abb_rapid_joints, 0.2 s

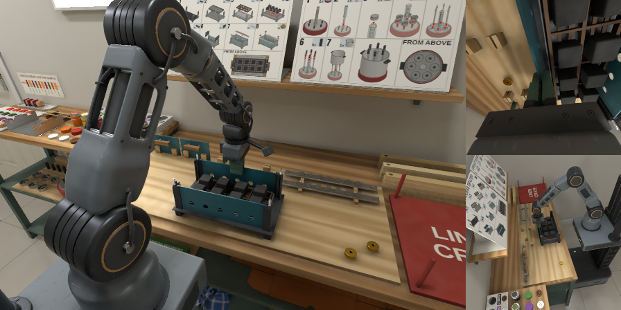R joints 9 27 110 0 43 80, 486 -64 114, 0 0 -100, -100 -1 0, 3. Torso joints 534. Base. Camera -120 -298 560, 79 32 -52, 36 -93 -3
MoveAbsJ [8.6,26.6,109.9,0.3,43.4,80.3], vmax, fine, tool0;
g_MoveTo 3.0;
Set_torso [533.6];
Set_base [0.0,0.0,0.0];

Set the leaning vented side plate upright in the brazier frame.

MoveAbsJ [8.6,26.8,109.8,0.3,43.3,80.4], vmax, fine, tool0;
g_MoveTo 43.0;
